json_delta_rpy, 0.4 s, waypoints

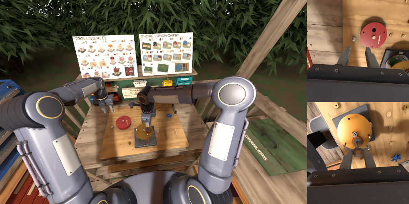R 415 -29 190, 0 0 -100, 96 -26 0, 28. L 553 232 184, 0 0 -100, 0 -100 0, 38. Base. Camera 53 -11 723, 71 -10 -70, -14 -99 0

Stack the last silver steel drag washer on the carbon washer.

{"right": {"position": {"x": -0.4, "y": -0.1, "z": -7.5}, "rotation": {"roll": 0.1, "pitch": 0.4, "yaw": 0.0}, "grip": 0.00}, "left": {"position": {"x": 0.7, "y": 0.1, "z": -0.5}, "rotation": {"roll": 0.4, "pitch": -0.1, "yaw": -0.7}}, "base": {"forward": 0.4, "left": -0.5, "turn_left": 0.0}}
